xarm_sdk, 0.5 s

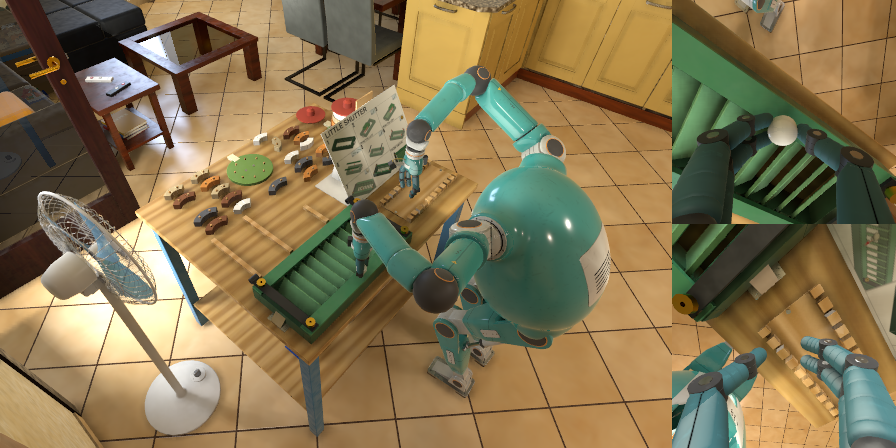R 395 68 125, 0 0 -100, 82 -57 0, 37, tips 0 -28 146, 12 26 147, -12 26 147. L 322 416 93, -1 0 -100, -54 84 1, 23, tips 0 21 145, 12 -20 146, -12 -19 147. Base. Camera -121 1034 1122, 44 -51 -74, -75 -66 0
right.set_servo_cartesian([395.0, 67.8, 125.3, -180.0, 0.0, 55.1])
right.set_gripper_position(250)
right.move_thumb(0.0, -27.9, 145.8)
right.move_index(11.5, 26.4, 146.8)
right.move_middle(-11.5, 26.0, 146.8)
left.set_servo_cartesian([321.7, 415.8, 92.6, 179.5, -0.4, -147.3])
left.set_gripper_position(156)
left.move_thumb(0.0, 20.7, 145.0)
left.move_index(11.5, -19.8, 146.3)
left.move_middle(-11.5, -19.2, 146.6)
base.move(0.0, 0.0, 0.0)

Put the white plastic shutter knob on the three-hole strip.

right.set_servo_cartesian([394.8, 68.2, 125.4, -180.0, 0.0, 55.1])
right.set_gripper_position(252)
right.move_thumb(0.0, -27.9, 145.9)
right.move_index(11.5, 26.3, 146.9)
right.move_middle(-11.5, 25.7, 146.0)
left.set_servo_cartesian([320.4, 414.4, 84.5, 179.6, -0.5, -147.3])
left.set_gripper_position(53)
left.move_thumb(0.0, 11.1, 141.9)
left.move_index(11.5, -12.6, 144.3)
left.move_middle(-11.5, -12.1, 144.4)
base.move(0.1, 0.0, 0.0)
